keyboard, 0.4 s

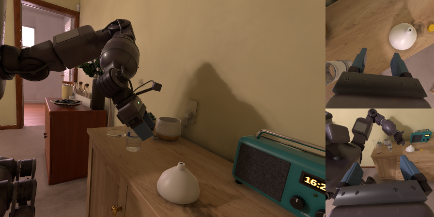R -626 -107 225, 68 7 73, 73 1 -68, 94. L -29 159 504, 65 75 10, -1 14 -99, 61. Camera 297, 2 17 99, 99 -12 0

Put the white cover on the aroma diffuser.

L> d43 r2 s35 k1 e12 j12 x10
